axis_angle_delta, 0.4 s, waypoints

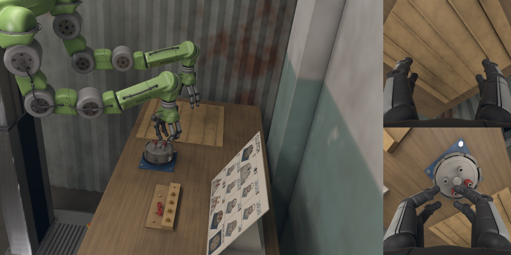R 556 -13 113, 2 1 -100, -82 58 -1, 26, tips 19 -21 147, 18 21 147, -18 21 147, -18 -20 146. L 593 342 121, 0 0 -100, -71 71 0, 126, tips 18 76 146, 18 -76 146, -18 -71 147, -18 72 147. Base. Camera 716 -1354 975, -4 86 -51, 99 9 8

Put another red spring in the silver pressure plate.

right position: 0.1 -9.0 -0.5; rotation: -0.01 0.01 1.00 30.4; gripper: 2.5; index: 0.0 0.0 0.0; middle: 0.0 0.0 0.0; ring: 0.0 0.0 0.0
left position: 0.0 -0.1 0.0; rotation: 1.00 -0.05 0.01 0.1; thumb: 0.0 0.0 0.0; index: 0.0 -0.1 -0.1; middle: 0.0 0.0 0.0; ring: 0.0 0.0 0.0
base: 0.0 0.0 0.0
